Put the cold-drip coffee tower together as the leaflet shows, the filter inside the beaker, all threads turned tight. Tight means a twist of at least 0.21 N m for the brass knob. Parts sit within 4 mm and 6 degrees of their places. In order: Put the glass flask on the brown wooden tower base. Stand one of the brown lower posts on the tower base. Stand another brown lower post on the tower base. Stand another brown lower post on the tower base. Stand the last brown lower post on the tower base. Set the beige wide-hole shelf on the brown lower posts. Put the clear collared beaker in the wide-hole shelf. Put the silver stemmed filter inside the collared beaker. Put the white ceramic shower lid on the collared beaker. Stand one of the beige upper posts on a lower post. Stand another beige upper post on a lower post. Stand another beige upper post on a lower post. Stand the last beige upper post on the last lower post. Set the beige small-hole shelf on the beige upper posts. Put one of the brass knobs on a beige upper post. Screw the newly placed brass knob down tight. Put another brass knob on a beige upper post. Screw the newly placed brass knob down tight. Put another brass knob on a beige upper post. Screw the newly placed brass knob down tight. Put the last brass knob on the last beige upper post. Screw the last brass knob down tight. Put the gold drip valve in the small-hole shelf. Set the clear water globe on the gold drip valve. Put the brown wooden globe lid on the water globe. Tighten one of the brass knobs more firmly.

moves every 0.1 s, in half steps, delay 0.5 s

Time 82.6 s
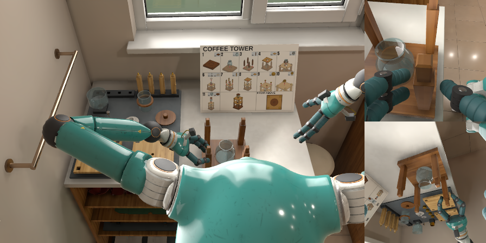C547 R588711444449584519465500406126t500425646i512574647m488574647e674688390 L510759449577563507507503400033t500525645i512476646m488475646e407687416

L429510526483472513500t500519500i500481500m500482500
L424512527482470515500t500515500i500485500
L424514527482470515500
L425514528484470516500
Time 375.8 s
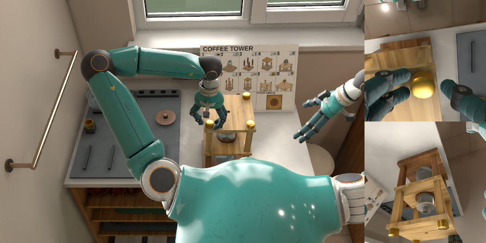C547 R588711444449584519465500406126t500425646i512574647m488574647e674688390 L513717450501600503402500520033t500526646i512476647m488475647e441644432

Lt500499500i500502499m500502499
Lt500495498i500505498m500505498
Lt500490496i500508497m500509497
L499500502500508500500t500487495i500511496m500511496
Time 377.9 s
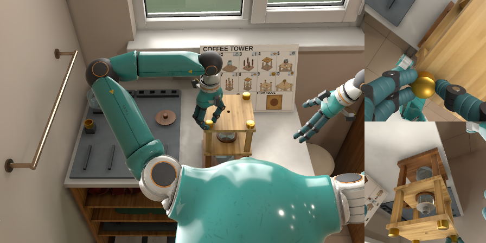C547 R588711444449584519465500406126t500425646i512574647m488574647e674688390 L514717451501600496588501547019t500518645i512483646m488482647e440657440

L499502497500616500500
L499500497500616500500e502518508
L498500499500618500500
L498502499500618500500
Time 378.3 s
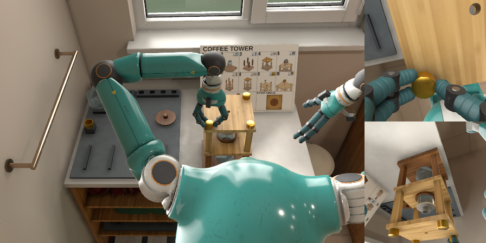C547 R588711444449584519465500406126t500425646i512574647m488574647e674688390 L514717450498600497592501462019t500519645i512483646m488482647e441662444

L498502499500618500500e498520508
L498500499500618500500
L497500501500616500500
L497500501500618500500e495522504
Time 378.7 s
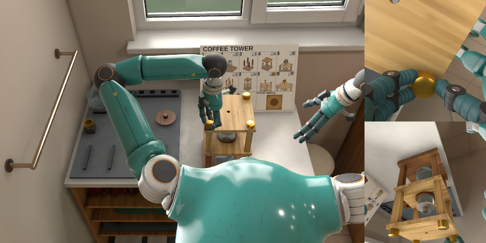C547 R588711444449584519465500406126t500425646i512574647m488574647e674688390 L514717450497600500530501404019t500519645i512484646m488482647e442666446

L497500501500608500500
L497500501500568500500
L500498500500516500500t500491496i500506498m500508497
L500498500500454500500t500497499i500502499m500503499
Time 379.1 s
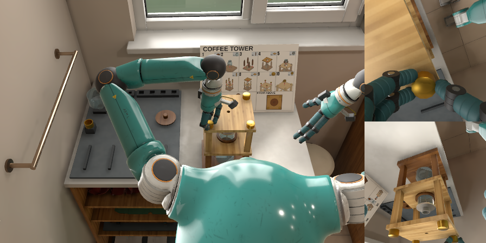C547 R588711444449584519465500406126t500425646i512574647m488574647e674688390 L514717450498600502445501417018t500519645i512484646m488482646e442671448

L503498499500406500500t500501500i500499500m500499500
L503498499500384500500t500502500i500498500m500498500e504470493
L503500499500380500500t500503500i500497500m500497500
L502500501500380500500t500504500i500496500m500496500
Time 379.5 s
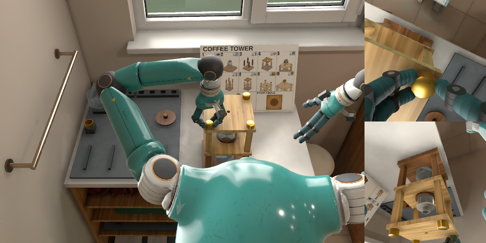C547 R588711444449584519465500406126t500425646i512574647m488574647e674688390 L513717450500600503406501465019t500519645i512483646m488482646e441675449

L502500501500382500500t500504500i500494500m500496500e502476492
L502500501500382500500
L502500501500380500500i500497500
L501502503500380500500e495478488
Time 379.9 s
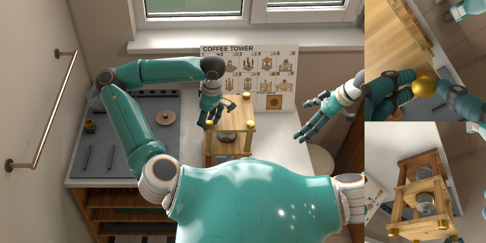C547 R588711444449584519465500406126t500425646i512574647m488574647e674688390 L514717449498600502450501413023t500521645i512482646m488480647e442672448

L501500503500380500500
L501498503501380498500
L499502502500382500500e492478486
L499500502500382500500
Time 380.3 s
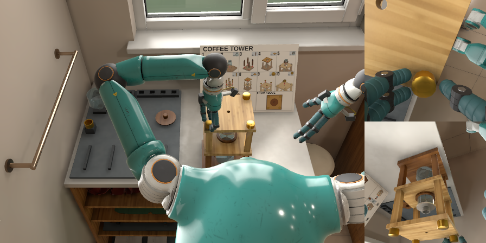C547 R588711444449584519465500406126t500425646i512574647m488574647e674688390 L514717450496600500536501407032t500525645i512476646m488476647e442667446

L499500502500380500500
L497500501500382500500
L497500501500382500500e492476482
L497500501500380500500
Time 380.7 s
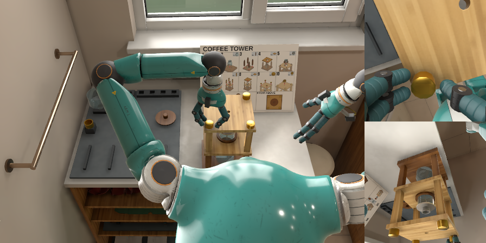C547 R588711444449584519465500406126t500425646i512574647m488574647e674688390 L514717450498600497596501471032t500525645i512476646m488476647e441662444

L497500501500380500500
L497500501500380500500
L498498499500380500500e499472481
L499500497500380500500
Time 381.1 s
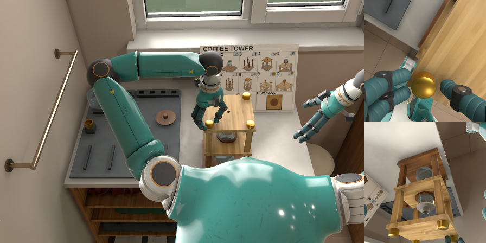C547 R588711444449584519465500406126t500425646i512574647m488574647e674688390 L514717451501600497583501556032t500525645i512476646m488476647e440658441

L499500497500380500500
L499498497500382500500
L499500497500380500500e507472483
L499502497500380500500
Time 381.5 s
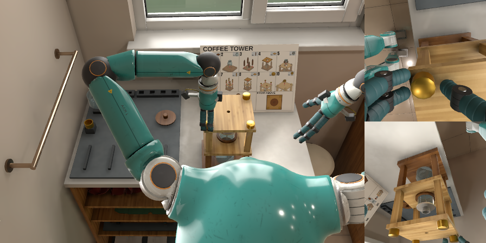C547 R588711444449584519465500406126t500425646i512574647m488574647e674688390 L513717451503600499508501600032t500525645i512476646m488476647e438653437

L501500498500390500500
L501500498500432500500
L500500500500476500500
hold
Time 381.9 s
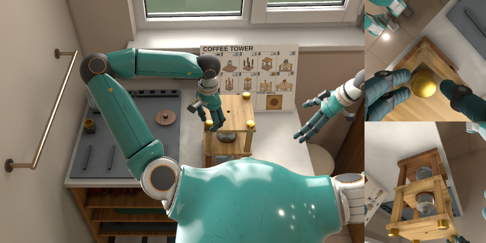C547 R588711444449584519465500406126t500425646i512574647m488574647e674688390 L513717450503600502427501568032t500525645i512476646m488476647e439648434

hold
L499498502500500500500t500499500i500501500m500502500
Lt500495499i500504499m500505499
Lt500496500i500505500m500505500
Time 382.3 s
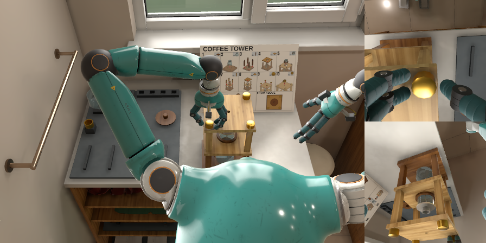C547 R589711444449584519465500406126t500425646i512574647m488574647e674688390 L513717450501600504401501511032t500525645i512476646m488476647e441643431

Lt500496500m500505500
Lt500497501i500504501m500504501
Lt500496500i500504500m500502500
Lt500496500i500505500m500500499
Lt500496498i500503498m500505498
